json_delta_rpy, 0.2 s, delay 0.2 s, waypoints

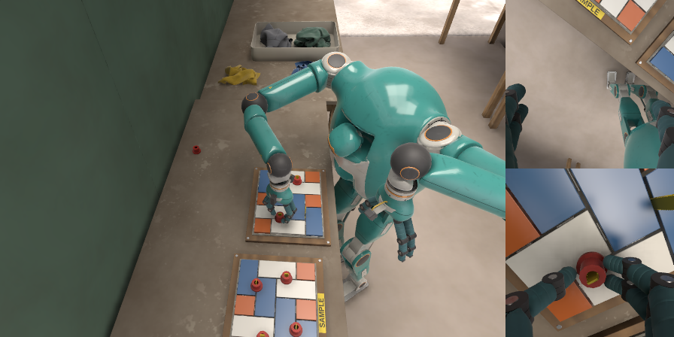R 428 35 50, 1 2 -100, -50 86 1, 28, tips 0 -23 145, 12 22 147, -12 22 147. L 322 346 284, 0 0 -100, 0 -100 0, 126, tips 0 75 145, 12 -74 147, -12 -74 147. Base. Camera 782 627 995, -29 -63 -72, -89 46 -5

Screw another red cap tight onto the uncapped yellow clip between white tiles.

{"right": {"position": {"x": 1.5, "y": -0.2, "z": -0.4}, "rotation": {"roll": -1.0, "pitch": -0.2, "yaw": 48.7}, "thumb": {"thumb_x": 0.0, "thumb_y": 1.5, "thumb_z": -0.1}, "index": {"index_x": 0.0, "index_y": -0.7, "index_z": -0.1}}, "left": {"position": {"x": 0.0, "y": -0.4, "z": 0.5}}, "base": {"forward": 0.0, "left": 0.3, "turn_left": 0.0}}
